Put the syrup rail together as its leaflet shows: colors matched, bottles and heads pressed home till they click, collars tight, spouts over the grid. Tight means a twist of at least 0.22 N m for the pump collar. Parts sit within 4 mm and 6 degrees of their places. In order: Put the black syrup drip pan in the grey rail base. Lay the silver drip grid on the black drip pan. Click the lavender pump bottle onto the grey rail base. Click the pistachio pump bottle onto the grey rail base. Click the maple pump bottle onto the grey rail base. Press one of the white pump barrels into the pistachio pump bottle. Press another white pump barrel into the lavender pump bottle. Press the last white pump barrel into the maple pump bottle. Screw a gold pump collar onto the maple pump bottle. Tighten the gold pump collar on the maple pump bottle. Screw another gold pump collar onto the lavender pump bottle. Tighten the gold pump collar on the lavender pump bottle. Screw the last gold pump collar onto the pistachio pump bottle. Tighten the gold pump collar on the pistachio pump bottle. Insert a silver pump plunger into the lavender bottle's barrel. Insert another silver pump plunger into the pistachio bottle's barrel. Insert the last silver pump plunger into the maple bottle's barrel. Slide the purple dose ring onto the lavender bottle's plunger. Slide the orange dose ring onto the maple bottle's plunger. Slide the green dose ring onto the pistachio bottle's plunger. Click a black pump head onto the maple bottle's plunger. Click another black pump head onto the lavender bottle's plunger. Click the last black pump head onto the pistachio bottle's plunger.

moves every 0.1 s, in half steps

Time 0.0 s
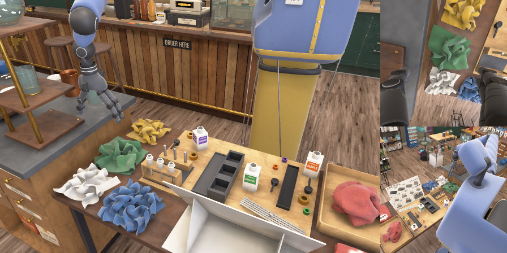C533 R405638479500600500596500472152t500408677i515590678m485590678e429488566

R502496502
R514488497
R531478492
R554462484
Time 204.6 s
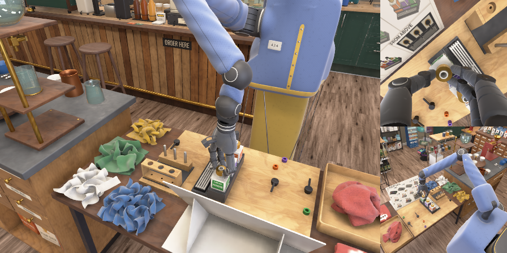C533 R527666427500600503472497596027t500472676i515524678m485520678e486523512

R502498502500606500500
R503498504500602500500
R501500504500602500500e472544503
R501500504500602500500
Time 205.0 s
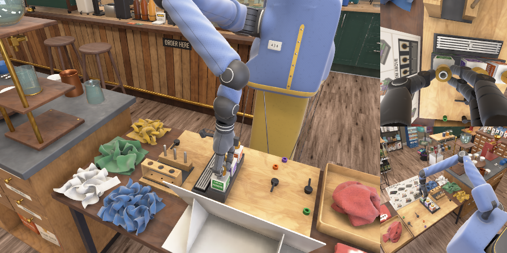C533 R526666427502600502547498588027t500472676i515523678m485520677e479531513

R503498504500602500500
R503500506500604500500e474544505
R503500506502602500500
R503500506502602500500
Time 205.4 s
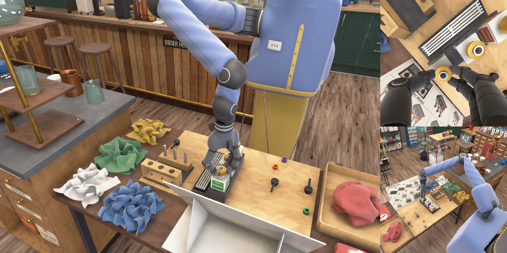C533 R526666427503600500594497533027t500472676i515523678m485520677e474539515

R503500508500600500500e481538506
R505500507500598500500e483534505
R505500507500598500500e486534503
R505500507500598500500e488534500
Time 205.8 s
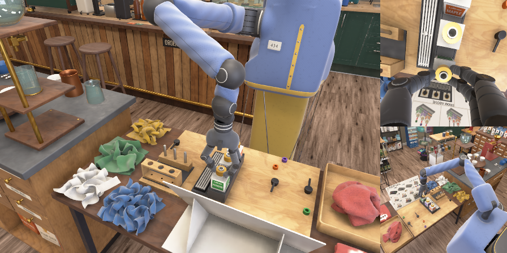C533 R526666427502600498592497462027t500472676i515523678m485520677e470546516

R507500507500598500500e490534500
R507500507500598500500e493532497
R507500507500598500500e493534497
R509500506500598500500e493534497
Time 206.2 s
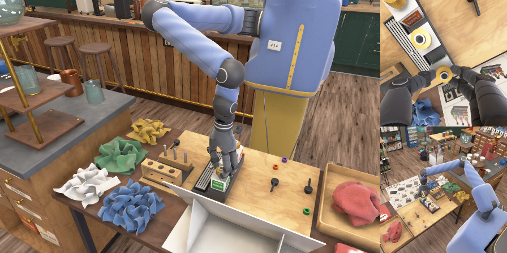C533 R525666427500600497544497410027t500473676i515524678m485522678e468551517

R509500504500598498500e495530497
R509500504500600498500e499528494
R509500502500598500500e504528489
R509500502502572500500
